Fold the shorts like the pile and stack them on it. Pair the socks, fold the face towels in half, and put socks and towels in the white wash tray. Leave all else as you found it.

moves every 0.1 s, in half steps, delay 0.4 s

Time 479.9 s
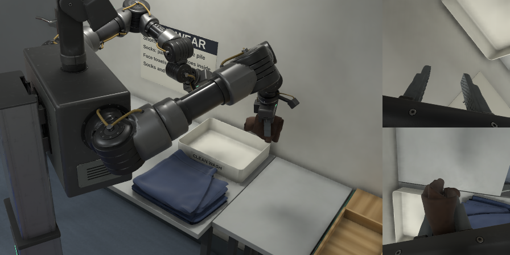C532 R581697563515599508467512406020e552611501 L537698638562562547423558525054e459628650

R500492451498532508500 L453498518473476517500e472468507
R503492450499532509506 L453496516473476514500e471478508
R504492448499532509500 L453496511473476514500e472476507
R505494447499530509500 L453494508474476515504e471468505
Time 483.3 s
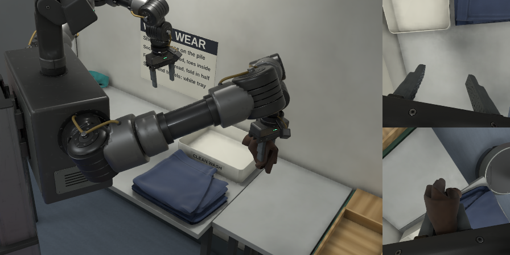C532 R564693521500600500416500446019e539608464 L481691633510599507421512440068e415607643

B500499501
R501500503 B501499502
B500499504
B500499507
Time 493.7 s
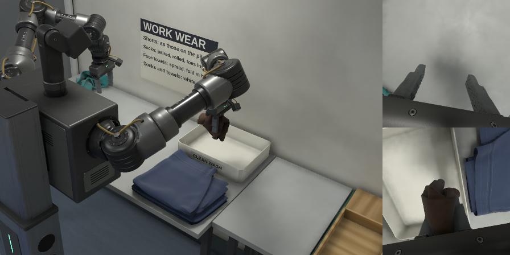C532 R542730612500600500442500418018e542645552 L423728684506599510450512414068e360644671

hold
hold
hold
R500538496 L475498513503498499505
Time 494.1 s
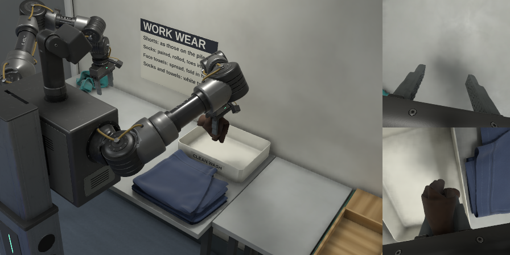C532 R542730612501600500442500418018e542646552 L423728684506599510450512414068e360644671

R500576493 L450494528504496500508
R501596491 L434492539506494499500
R500586496500502500500 L434490539506494499504
R499574494 L435492537506494499500
R499566494 L435490537504494500503
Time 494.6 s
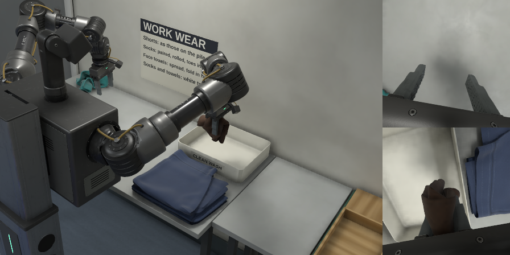C532 R542737611500600500442500418018e543650553 L419728687506599511451513414076e356645670

R500554496 L434492539504494500500
R501546498 L434492539506494501504e447506486
R500536500 L435492537507494500500e448506485
R498530499 L436490536506494499503
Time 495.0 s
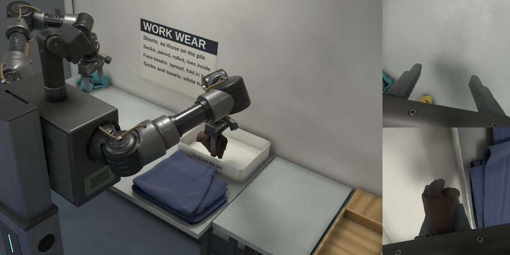C532 R542751611500600499442500419018e546660554 L407726693507599514454516413083e344647669

R500522500498502503500 L435490537506494499500
R502518501494502506500 L434490539507494500503
R504514505491500506500 L436492538
R505510508491500506500 L435492537504494500504
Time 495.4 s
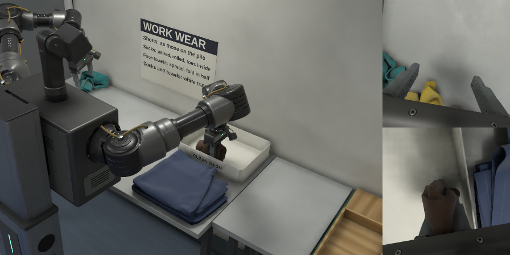C532 R542760610500600500442500419018e546666555 L394725701506598518457519412090e333649666

R506510509491500506500 L435490537504494500500
R506508509492500505500 L435490537507494500503
R508506510492500505500 L436490538507494500500
R507504511492500505500 L437492537507494500500e472508485
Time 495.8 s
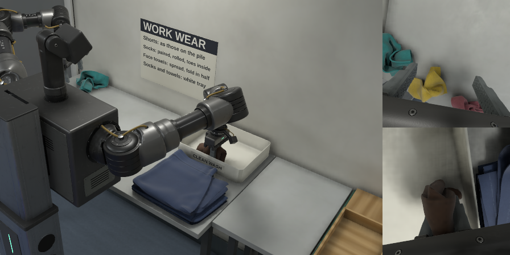C532 R543764611496600495442494419018e544668559 L380723709506597522461523411097e325652663

R506504509 L459494524e485502491
hold
hold
hold
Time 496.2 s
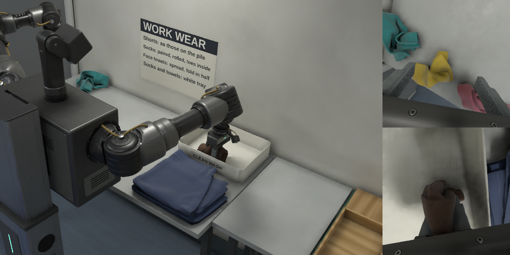C532 R544765613493599490442487420018e539671564 L367721716506596526465527410100e318656660

hold
hold
hold
R501502498 L503500499
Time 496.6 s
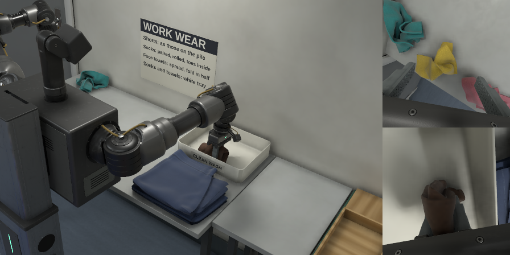C532 R545765614492599489442487420018e538671566 L365720718505596527465527410100e317656659

hold
hold
hold
hold
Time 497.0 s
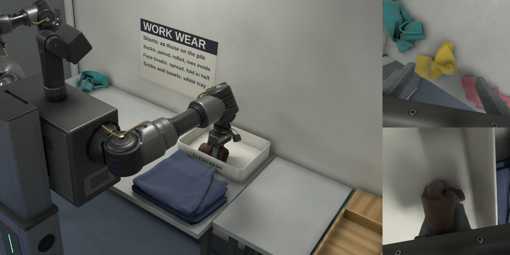C532 R545765614492599489442487420018e538671566 L365721718505596527465527410100e317656659

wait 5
R500500500499500502518
hold
hold
hold
hold
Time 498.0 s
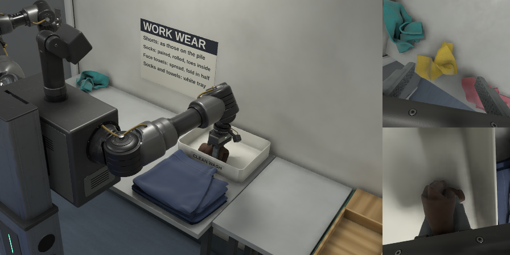C532 R545765614492599489442486420024e538671566 L365721718505596527465527410100e317656659

hold
hold
hold
hold
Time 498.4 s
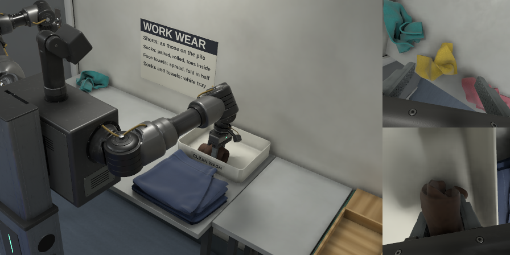C532 R545765614492599488442486420036e538672566 L365721718505596527465527410100e317656659

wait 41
R501500498500500500514
R503498502
R506498509500500500528
R509498515
R511498516500500500516
R513496517
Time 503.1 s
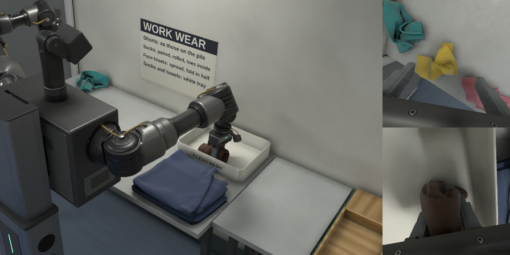C532 R545765614492599488442486420055e538672566 L365721718505596527465527410100e317656659

R515496518500500500512
R516496519
R515496521
R511496516
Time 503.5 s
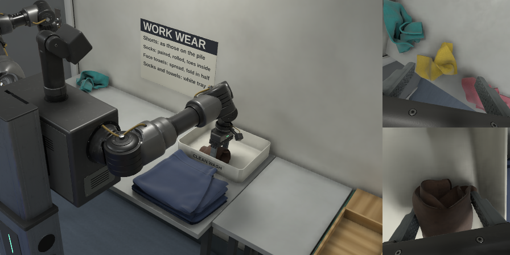C532 R547765617492599488442486420078e535673569 L365721718505596527465527410100e317656659

R506496509
hold
R500500500
hold
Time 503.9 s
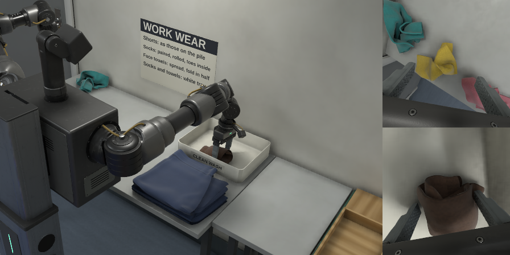C532 R550764621491599488442485420090e529675575 L365721718505596527465527410100e317656659

hold
R494502494500500500494
R490504487500500500488
R487504483
R489502484500500500488
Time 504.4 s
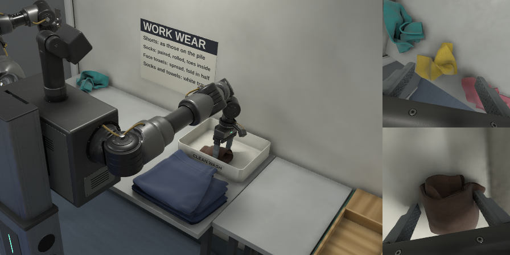C532 R550764621492599488442486420090e529675575 L365721718505596527465527410100e317656659

R489502484
R486502484500500500492
R486500484
R487498487
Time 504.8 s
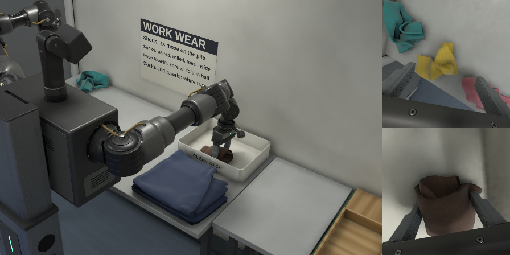C532 R548765619492599488442486420073e533674571 L365721718505596527465527410100e317656659

R492500490
hold
hold
R500500500
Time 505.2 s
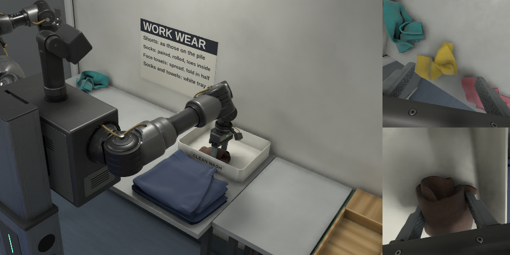C532 R546765616492599488442486420064e537672568 L365721718505596527465527410100e317656659

hold
R502492501500500500510
R504480505
R505466508503500499500
R505456508505500496500e504464490
